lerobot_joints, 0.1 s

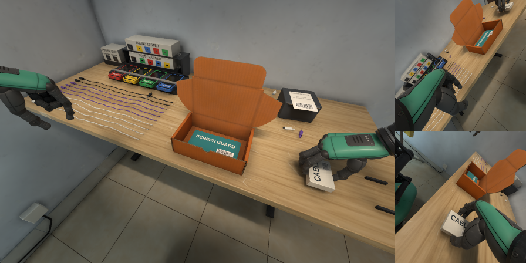R joints 107 99 -98 120 117 -61 -55, 404 -319 834, -1 1 -100, 39 92 1, 50, tips 15 13 124, 23 78 126, 6 78 126, -9 40 59, -21 40 54. L joints 38 59 10 113 89 -98 -20, 469 329 959, 0 -1 -100, -67 74 -1, 18, tips 15 -24 124, 15 -71 126, 6 -43 74, -10 -41 66, -22 -39 60. Torso joints 154. Base. Head 0 31. Camera 196 0 1194, 70 0 -71, 0 -100 0
{"right_j1.pos": 106.9, "right_j2.pos": 99.2, "right_j3.pos": -98.3, "right_j4.pos": 120.3, "right_j5.pos": 117.0, "right_j6.pos": -61.2, "right_j7.pos": -54.6, "right_grip.pos": 52, "right_thumb_x.pos": 15.5, "right_thumb_y.pos": 13.0, "right_thumb_z.pos": 124.4, "right_index_x.pos": 23.3, "right_index_y.pos": 77.9, "right_index_z.pos": 125.7, "right_middle_x.pos": 6.4, "right_middle_y.pos": 78.0, "right_middle_z.pos": 125.6, "right_ring_x.pos": -9.4, "right_ring_y.pos": 40.1, "right_ring_z.pos": 59.3, "right_little_x.pos": -21.1, "right_little_y.pos": 40.0, "right_little_z.pos": 53.7, "left_j1.pos": 37.8, "left_j2.pos": 58.6, "left_j3.pos": 10.5, "left_j4.pos": 112.7, "left_j5.pos": 88.7, "left_j6.pos": -98.4, "left_j7.pos": -20.5, "left_grip.pos": 19, "left_thumb_x.pos": 14.6, "left_thumb_y.pos": -24.0, "left_thumb_z.pos": 124.3, "left_index_x.pos": 15.0, "left_index_y.pos": -70.6, "left_index_z.pos": 125.9, "left_middle_x.pos": 6.3, "left_middle_y.pos": -43.1, "left_middle_z.pos": 73.7, "left_ring_x.pos": -10.0, "left_ring_y.pos": -40.6, "left_ring_z.pos": 65.8, "left_little_x.pos": -21.6, "left_little_y.pos": -38.9, "left_little_z.pos": 59.6, "t1.pos": 153.7, "forward.pos": 0.0, "left.pos": 0.0, "turn_left.pos": 0.0, "pan.pos": 0.1, "tilt.pos": 31.0}

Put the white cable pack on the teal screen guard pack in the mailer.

{"right_j1.pos": 109.5, "right_j2.pos": 99.7, "right_j3.pos": -91.4, "right_j4.pos": 122.5, "right_j5.pos": 116.5, "right_j6.pos": -65.7, "right_j7.pos": -43.6, "right_grip.pos": 36, "right_thumb_x.pos": 16.0, "right_thumb_y.pos": 24.7, "right_thumb_z.pos": 123.3, "right_index_x.pos": 22.7, "right_index_y.pos": 71.8, "right_index_z.pos": 125.1, "right_middle_x.pos": 6.3, "right_middle_y.pos": 71.5, "right_middle_z.pos": 124.3, "right_ring_x.pos": -9.9, "right_ring_y.pos": 40.2, "right_ring_z.pos": 58.1, "right_little_x.pos": -21.0, "right_little_y.pos": 40.8, "right_little_z.pos": 52.6, "left_j1.pos": 37.7, "left_j2.pos": 58.6, "left_j3.pos": 10.5, "left_j4.pos": 112.7, "left_j5.pos": 88.7, "left_j6.pos": -98.4, "left_j7.pos": -20.5, "left_grip.pos": 19, "left_thumb_x.pos": 14.7, "left_thumb_y.pos": -23.7, "left_thumb_z.pos": 124.3, "left_index_x.pos": 14.8, "left_index_y.pos": -70.2, "left_index_z.pos": 125.8, "left_middle_x.pos": 6.3, "left_middle_y.pos": -43.2, "left_middle_z.pos": 73.9, "left_ring_x.pos": -10.0, "left_ring_y.pos": -40.6, "left_ring_z.pos": 65.4, "left_little_x.pos": -21.4, "left_little_y.pos": -38.8, "left_little_z.pos": 59.6, "t1.pos": 153.8, "forward.pos": -0.1, "left.pos": 0.0, "turn_left.pos": 0.0, "pan.pos": 0.1, "tilt.pos": 31.0}
